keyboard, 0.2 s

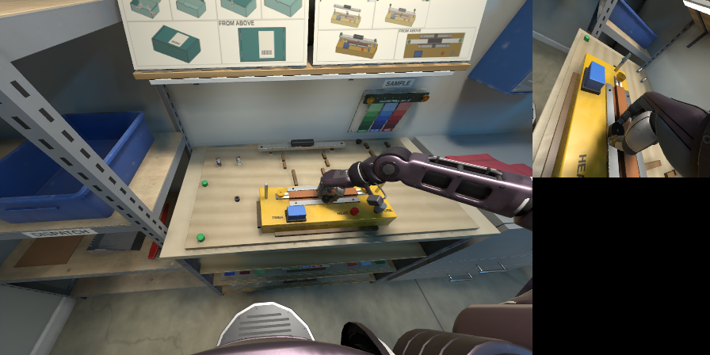R 180 443 308, 0 100 0, -88 0 48, 9, tips 12 23 104, 13 53 105, 6 37 55, -8 33 50, -18 33 45. Base. Camera 545, 0 75 66, 100 0 0

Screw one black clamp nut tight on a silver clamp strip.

> e5 x9
